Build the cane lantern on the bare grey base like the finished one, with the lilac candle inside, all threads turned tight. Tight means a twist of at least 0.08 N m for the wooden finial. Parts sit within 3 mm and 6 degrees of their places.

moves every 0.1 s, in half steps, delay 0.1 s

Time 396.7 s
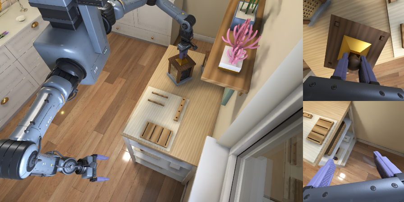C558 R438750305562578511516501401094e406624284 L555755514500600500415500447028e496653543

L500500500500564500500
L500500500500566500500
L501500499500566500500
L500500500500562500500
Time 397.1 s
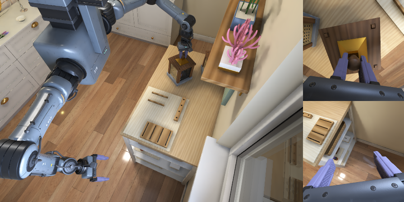C558 R438750305562578511516501401094e406624284 L555755514500600500400500492029e497651542

L500500500500538500500
hold
hold
L499500501500502500516
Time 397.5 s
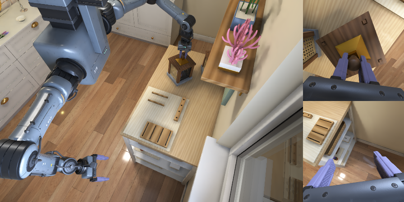C558 R438750305562578511516501401094e406624284 L555755513500600500401500515028e497650542

hold
hold
L500500500
hold
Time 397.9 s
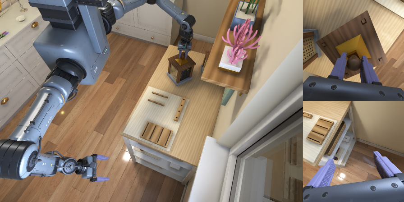C558 R438750305562578511516501401094e406624284 L555755514500600500401500515042e497650542

hold
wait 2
L500480500500494500516
L497456497500488500500
L484438491500482500500
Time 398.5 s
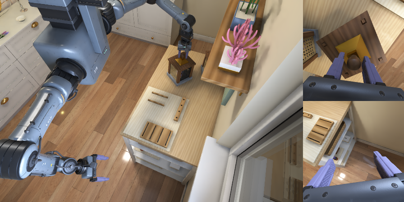C558 R438750305562578511516501401094e406624284 L555754514500600500401500514044e497650542

L463432478500480500500
L442442465500482500500
L431454457499484501500
L428462457500486503500
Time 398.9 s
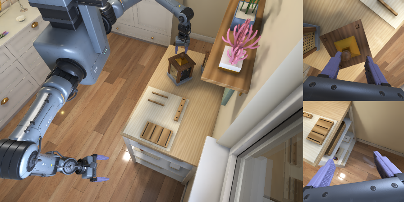C558 R438750305562577511516501401094e406624284 L548740509501600500400501500060e491645548

L434466460501488501500e482486513
L450474469500490500500e487486507
L465484481499492501500e490490507
L483492489e496492504
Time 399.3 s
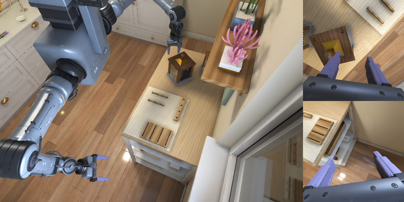C558 R438750305562578511516501401094e407624284 L534733501501600500400501491060e486643552

hold
hold
hold
hold
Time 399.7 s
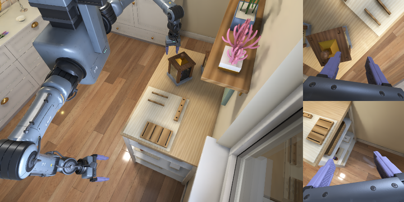C558 R438750305562577511516501401094e406624284 L531732500500600500401500489060e486642552

hold
hold
hold
hold
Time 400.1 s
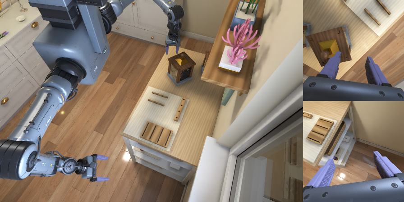C558 R438750305562578511516501401094e406624284 L531732500500600500401500489060e486642552

hold
hold
hold
hold
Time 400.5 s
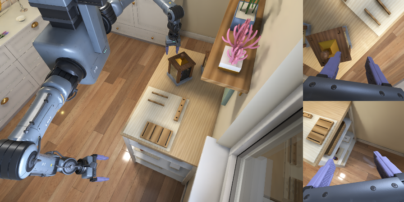C558 R438750305562578511516501401094e406624284 L531732500500600500401500489060e486642552

done
